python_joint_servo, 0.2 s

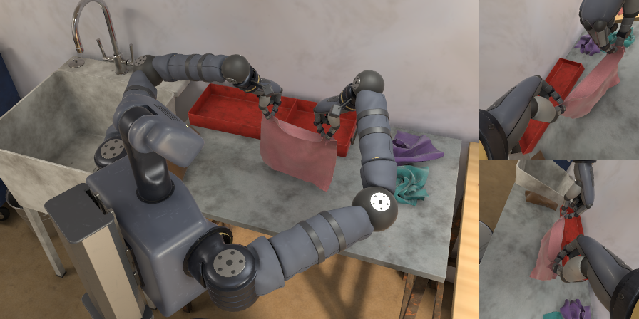R joints 94 18 -69 67 109 -86 -43, 570 -5 250, 1 -3 -100, -9 100 -3, 0, tips 16 41 123, 18 55 124, 6 45 62, -10 43 56, -22 42 51. L joints 102 47 -77 116 72 -94 68, 514 165 253, -1 1 -100, -100 -3 1, 0, tips 15 -40 123, 16 -55 124, 6 -45 63, -10 -43 56, -22 -42 51. Torso joints 608. Base. Camera -229 -694 1141, 43 59 -68, 77 -63 -6
right.servo_j([1.637, 0.309, -1.209, 1.173, 1.909, -1.495, -0.742])
right.gripper.move(0.000)
right.move_thumb(0.016, 0.041, 0.123)
right.move_index(0.018, 0.055, 0.124)
right.move_middle(0.006, 0.045, 0.062)
right.move_ring(-0.010, 0.043, 0.056)
right.move_little(-0.022, 0.042, 0.051)
left.servo_j([1.777, 0.821, -1.346, 2.029, 1.260, -1.635, 1.193])
left.gripper.move(0.000)
left.move_thumb(0.015, -0.040, 0.123)
left.move_index(0.016, -0.055, 0.124)
left.move_middle(0.006, -0.045, 0.063)
left.move_ring(-0.010, -0.043, 0.056)
left.move_little(-0.022, -0.042, 0.051)
torso.move(0.608)
base.move(0.000, 0.000, 0.000)

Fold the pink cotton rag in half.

right.servo_j([1.617, 0.358, -1.190, 1.267, 1.925, -1.503, -0.725])
right.move_thumb(0.017, 0.055, 0.117)
right.move_index(0.019, 0.041, 0.118)
right.move_ring(-0.010, 0.043, 0.055)
right.move_little(-0.021, 0.042, 0.051)
left.servo_j([1.782, 0.819, -1.334, 2.090, 1.277, -1.662, 1.242])
left.move_thumb(0.019, -0.069, 0.109)
left.move_index(0.022, -0.027, 0.109)
left.move_ring(-0.010, -0.042, 0.056)
left.move_little(-0.021, -0.041, 0.051)
